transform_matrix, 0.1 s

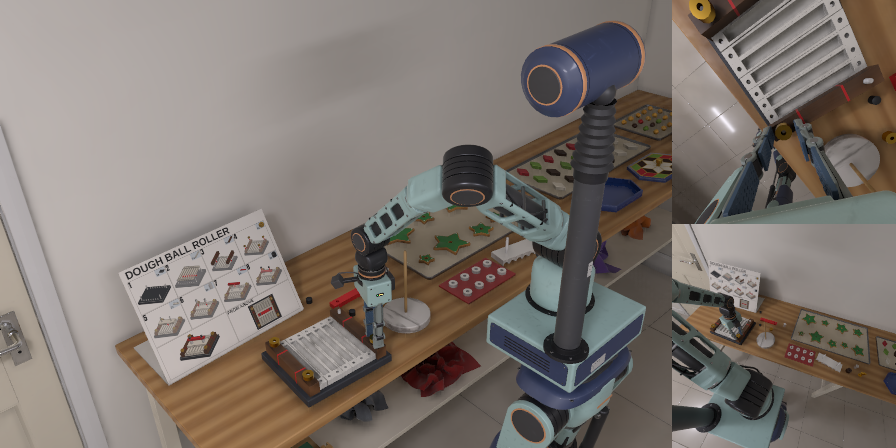R 343 283 83, 0 1 -100, 94 -35 0, 37. Base. Camera -659 1147 1210, 68 -52 -52, -64 -77 -6
matrix: 0.354 0.935 -0.002 0.343 0.935 -0.354 0.006 0.283 0.004 -0.004 -1.000 0.083; gripper: 0.037
base: 0.000 0.000 0.000

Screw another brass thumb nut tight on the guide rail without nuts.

matrix: -0.126 0.992 0.004 0.343 0.992 0.126 0.001 0.284 0.001 0.004 -1.000 0.084
